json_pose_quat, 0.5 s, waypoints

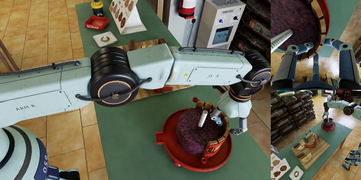R 710 -81 903, 5 0 -100, 94 -33 4, 40, tips 0 -16 146, 30 15 145, -29 17 146. Base. Camera 322 -356 1491, 17 65 -74, 96 -29 -3
{"arm": {"position": [0.710, -0.081, 0.903], "rotation": [0.012, 0.815, 0.579, 0.021], "gripper": 0.040, "thumb": [0.000, -0.016, 0.146], "index": [0.030, 0.015, 0.145], "middle": [-0.029, 0.017, 0.146]}, "base": [0.000, 0.000, 0.000]}

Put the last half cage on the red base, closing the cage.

{"arm": {"position": [0.713, -0.081, 0.908], "rotation": [0.010, 0.814, 0.581, 0.021], "index": [0.029, 0.018, 0.147], "middle": [-0.029, 0.017, 0.147]}}
